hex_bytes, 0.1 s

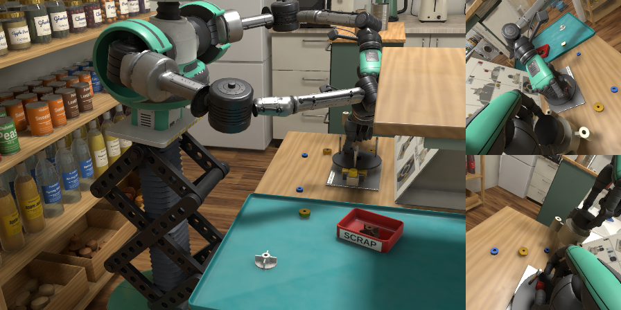R 281 503 1192, -20 98 10, 33 -3 95, 15, tips 18 26 107, 18 68 108, 7 43 74, -10 40 66, -21 39 60. L 355 408 1310, 0 100 0, 8 0 100, 27, tips 15 -17 124, 14 -74 125, 6 -45 63, -10 -43 56, -22 -42 51. Base. Camera 558, -2 39 92, 100 5 0

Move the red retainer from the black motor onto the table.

7FC7FE803800800800D7F800800800800800800800800800800800800800800800800800800800800800DEE800800800800800800800800800800800800800800800800800800
